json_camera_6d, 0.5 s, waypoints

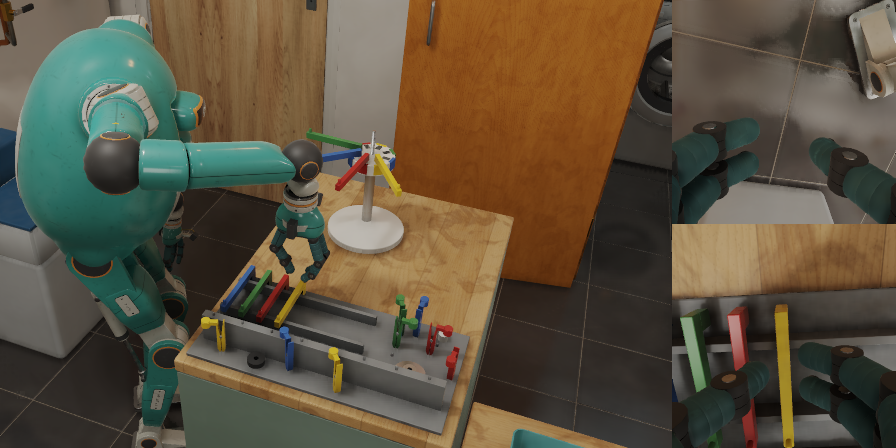R -69 84 1318, -5 81 58, 94 24 -25, 17, tips 0 -18 146, 12 17 146, -12 17 147. L -531 127 2289, -11 85 51, -17 49 -85, 30, tips 0 24 146, 12 -23 147, -12 -23 147. Base. Camera 1829, 5 -81 -58
{"right": {"position": [-0.069, 0.084, 1.318], "rotation": [0.342, -0.536, 0.772, 0.938, 0.238, -0.250], "gripper": 0.017, "thumb": [0.000, -0.018, 0.146], "index": [0.012, 0.017, 0.146], "middle": [-0.012, 0.017, 0.147]}, "left": {"position": [-0.531, 0.127, 2.289], "rotation": [0.980, 0.178, -0.091, -0.169, 0.494, -0.853], "gripper": 0.030, "thumb": [0.000, 0.024, 0.146], "index": [0.012, -0.023, 0.147], "middle": [-0.012, -0.023, 0.147]}, "base": [0.000, 0.000, 0.000]}

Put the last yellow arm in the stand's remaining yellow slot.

{"right": {"position": [-0.072, 0.119, 1.343], "rotation": [0.343, -0.537, 0.771, 0.938, 0.238, -0.251], "gripper": 0.006, "thumb": [0.000, -0.012, 0.146], "index": [0.012, 0.012, 0.146], "middle": [-0.012, 0.012, 0.147]}, "left": {"position": [-0.531, 0.126, 2.289], "rotation": [0.980, 0.178, -0.091, -0.169, 0.495, -0.852], "gripper": 0.030, "thumb": [0.000, 0.024, 0.146], "index": [0.012, -0.023, 0.147], "middle": [-0.012, -0.023, 0.147]}, "base": [0.000, 0.000, 0.000]}
